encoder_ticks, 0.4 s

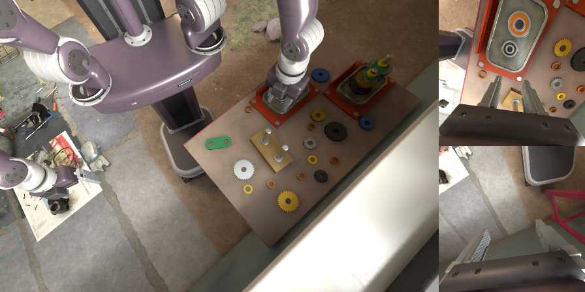R joints 38 13 33 118 0 16 -38, 284 -362 861, 0 0 -100, 0 100 0, 94. L joints 24 8 26 121 0 26 -87, 323 308 916, 0 0 -100, 89 46 0, 42. Torso joints 675. Base. Camera 567 42 1453, -34 7 -94, 42 91 -8
2478,2199,2428,3385,2047,2228,1620,94,2326,2135,2343,3419,2045,2340,1057,42,675,0,0,2048

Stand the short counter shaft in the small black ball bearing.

2478,2199,2428,3385,2048,2228,1618,94,2183,2145,2287,3354,2053,2451,1209,42,675,0,0,2048
